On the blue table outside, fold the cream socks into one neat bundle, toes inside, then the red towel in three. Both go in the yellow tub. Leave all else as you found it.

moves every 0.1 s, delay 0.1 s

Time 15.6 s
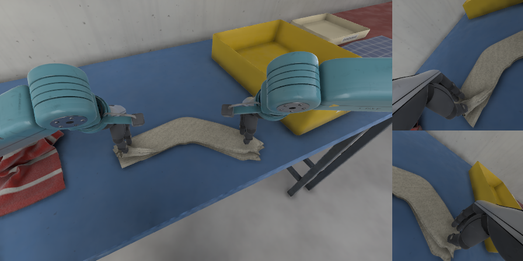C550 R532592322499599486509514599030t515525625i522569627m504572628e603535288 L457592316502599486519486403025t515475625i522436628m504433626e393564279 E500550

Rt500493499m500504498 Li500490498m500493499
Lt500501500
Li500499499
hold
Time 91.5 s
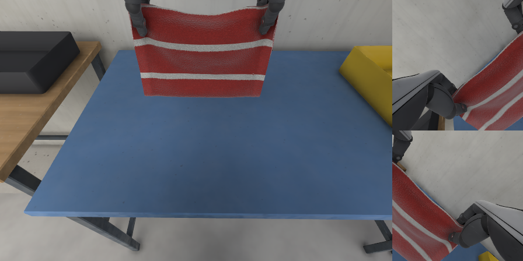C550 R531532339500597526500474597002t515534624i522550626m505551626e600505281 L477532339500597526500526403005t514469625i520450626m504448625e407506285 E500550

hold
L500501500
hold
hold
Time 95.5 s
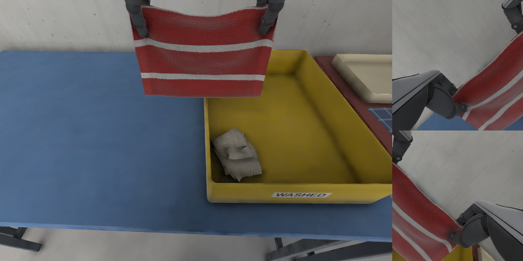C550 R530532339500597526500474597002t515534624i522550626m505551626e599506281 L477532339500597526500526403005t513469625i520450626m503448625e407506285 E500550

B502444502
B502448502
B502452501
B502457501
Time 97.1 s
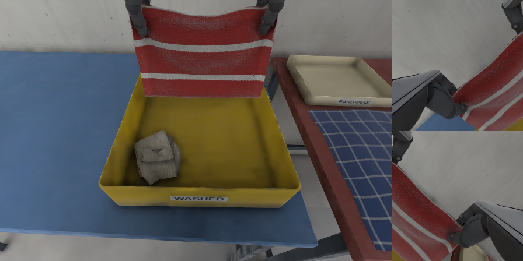C550 R530532339500597526500474597002t515534624i522550626m505551626e599506281 L477532339500597526500526403005t513469625i520450626m503448625e407506285 E500550

hold
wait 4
R499513501499500500500 L499512501499500500500
R498526502498500500500 L499526502498500500500
R498536503496500500500 L498536504497501500500
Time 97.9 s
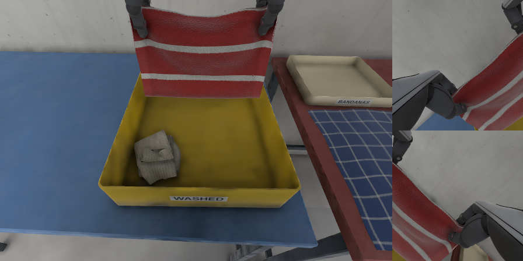C550 R530535339500597525500475597002t515534624i522550626m505551626e600508283 L477535340500597525500525403005t513469625i520450626m503448625e406509287 E500550

R498540503496501500500 L498540504496501500500
R498542503496501500500 L499542503496500500500e497517505
R497542503496500500500 L498542503496500500500
R498541505496500500500 L498542505496501500500
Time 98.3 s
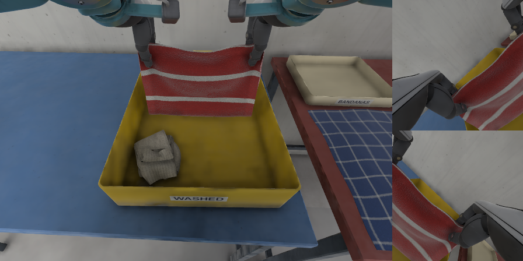C550 R529551340500598520501480598002t515534625i522550626m505550626e599513285 L476551341500598520499520402005t513469625i520450626m503448625e405515288 E500550

R497541509495500500500 L498541509495501500500
R498538517493500500500 L499538518493500500500
R499534524491500500500 L500534524491500500500e510514509
R501529530490500501500 L500530530490500500500
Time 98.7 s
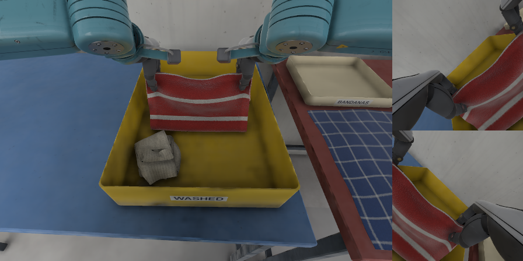C550 R528570346501599510501490599002t515534625i522550626m505550626e596523291 L476570346500599510499510401005t514469625i520450625m503449625e407525292 E500550

R501526534490500501500 L500526535489500500500
R500524536490500500500 L501524536489500500500
R500525536490500500500 L501525535490500500500m501506498
R500525536490500500500 L501526535491500500500
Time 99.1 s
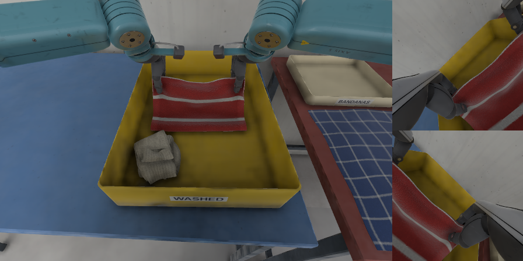C550 R528581359500600494501506600002t515533625i522550625m505550626e587529296 L476581360500600494499494400005t514470625i520450625m503449625e416531297 E500550

R500524534491500501500 L501525535491500500500
R500521529492500501500 L501521530492500500500
R500516522494500500500 L500516522494500500500t503481494i500511495
R500509512 L500509512
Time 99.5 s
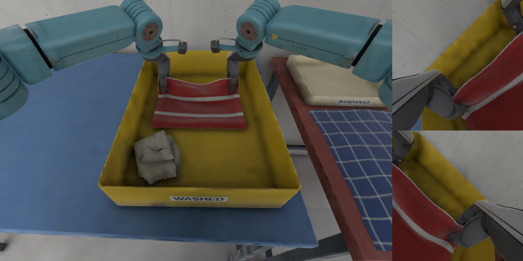C550 R529591372500598480501520598002t515533625i522549625m505550626e572535300 L476591373499598480499480402005t514470625i520451625m504450625e432537301 E500550

hold
hold
Li497511496
hold
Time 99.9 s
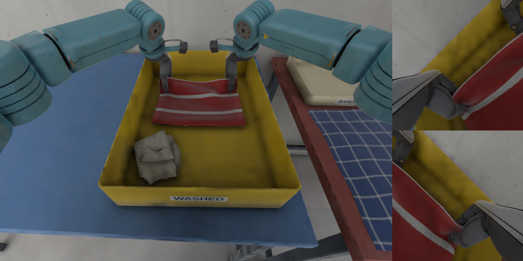C550 R529592374500598479501521598002t515533625i522549625m505550626e571536300 L476592375499598479499479402005t515470625i523451625m504449626e433538301 E500550

hold
hold
L499499499m501506497
hold
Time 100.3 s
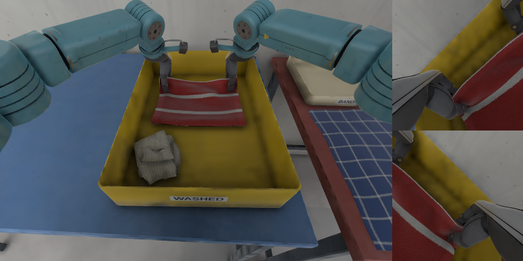C550 R529592374500598479501521598002t515533625i522549625m505550626e571536300 L476592374499598479499479402005t514470625i522451625m504449626e433538301 E500550

hold
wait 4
Rt501513495i498493497m500499498 Lt502484496i499506497m500502498
Rt500500498i499510501m499511500 Lt501498498i500491501m499489500
Rt500486500i500522502m499523501 Lt501512500i500478502m500480501
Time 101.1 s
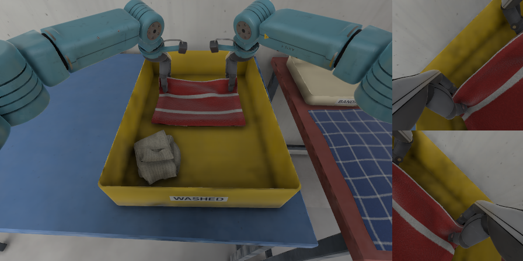C550 R529592374500598479501521598003t515533625i521550625m505551625e571536300 L476592374499598479499479402005t514470625i522450625m504448626e433538301 E500550

Rt500481500i500525501m500527501 Lt501517500i500476501m500477500
Rt500481500i500518499m500519499 Lt501518500i499481499m500483499
Rt500490500i500513498m500510499 Lt500509500i499487498m500488499
Ri500507499 Lt500503500
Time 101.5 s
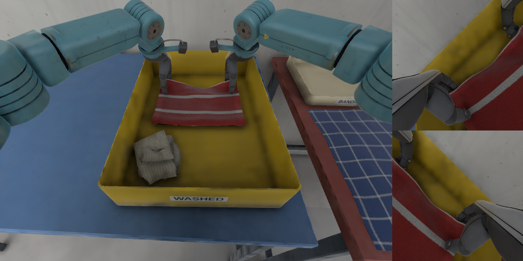C550 R529592374500598479501521598047t515515624i521575626m504578625e571536300 L476592374499598479499479402047t515486624i521425626m504424625e433538301 E500550

Ri500504500 Lm500497500
hold
Rt500501500
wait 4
R500497507 L500497507
